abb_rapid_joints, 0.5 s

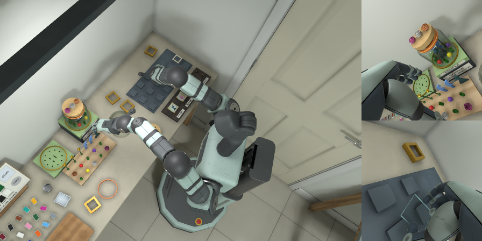R joints 124 -1 -21 102 18 -15 73, 467 -440 44, 0 0 -100, 2 -100 0, 26, tips 13 13 91, 14 66 92, 5 37 55, -8 35 49. L joints 152 -5 32 93 29 -23 7, 561 37 267, 0 0 -100, -100 0 0, 81, tips 13 10 103, 18 -89 104, 3 -89 105, -11 -90 102. Torso joints 703. Base. Camera 278 449 1526, -1 -41 -91, -95 -28 14
T_ROB_R: MoveAbsJ [123.8,-1.3,-21.3,102.4,18.4,-15.0,72.7], vmax, fine, tool0;
T_ROB_R: g_MoveTo 25.9;
T_ROB_R: Set_thumb [13.2,13.0,90.7];
T_ROB_R: Set_index [13.6,65.7,91.8];
T_ROB_R: Set_middle [5.2,37.3,54.7];
T_ROB_R: Set_ring [-8.2,35.3,48.6];
T_ROB_L: MoveAbsJ [152.4,-4.8,32.0,93.1,29.1,-22.5,6.9], vmax, fine, tool0;
T_ROB_L: g_MoveTo 80.6;
T_ROB_L: Set_thumb [12.6,10.3,103.3];
T_ROB_L: Set_index [17.8,-89.0,104.3];
T_ROB_L: Set_middle [3.4,-89.5,105.3];
T_ROB_L: Set_ring [-10.6,-90.1,102.1];
Set_torso [702.6];
Set_base [0.0,0.0,0.0];

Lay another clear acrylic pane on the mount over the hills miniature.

T_ROB_R: MoveAbsJ [130.2,1.6,-27.1,123.1,9.0,13.8,52.0], vmax, fine, tool0;
T_ROB_R: g_MoveTo 10.8;
T_ROB_R: Set_thumb [13.3,16.7,89.8];
T_ROB_R: Set_index [14.2,60.3,90.6];
T_ROB_R: Set_middle [5.2,37.4,54.7];
T_ROB_R: Set_ring [-8.1,34.6,49.1];
T_ROB_L: MoveAbsJ [152.3,-4.9,32.0,93.0,29.1,-22.5,6.9], vmax, fine, tool0;
